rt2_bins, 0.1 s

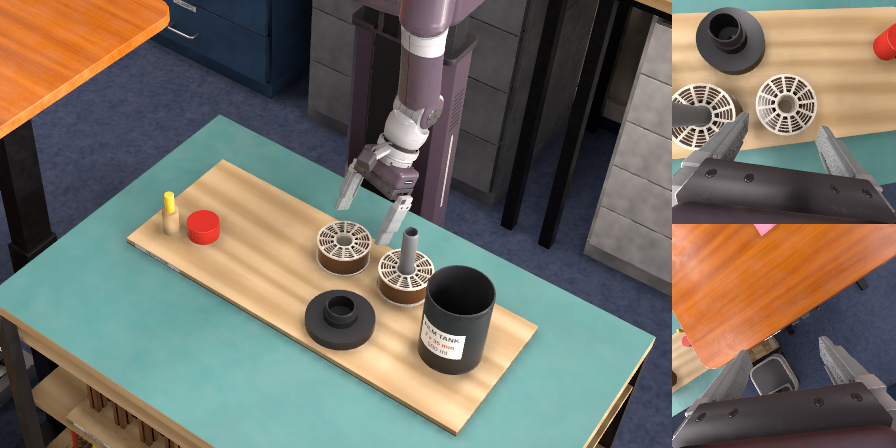R 238 -463 1184, 38 -6 -92, -37 -92 -9, 94. L 374 229 898, 42 -12 -90, -28 -96 0, 94. Base. Camera 1538 908 2212, -60 -38 -70, -57 82 5

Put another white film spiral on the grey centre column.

0 128 128 128 128 128 128 0 131 127 124 128 128 128 0 128 128 128
